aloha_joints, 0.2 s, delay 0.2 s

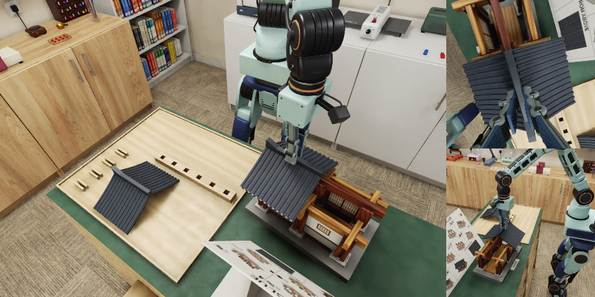R joints -15 28 24 97 -12 57 -40, 450 274 219, 0 1 -100, 99 -12 0, 12. Torso joints 433. Base. Camera 880 407 691, -54 -43 -72, -57 82 -6
[-0.259, 0.493, 0.412, 1.699, -0.218, 0.992, -0.704, 0.09, 0.433, 0.000, 0.000, 0.000]

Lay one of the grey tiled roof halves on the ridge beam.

[-0.259, 0.492, 0.412, 1.699, -0.217, 0.994, -0.704, 0.20, 0.433, 0.000, 0.000, 0.000]
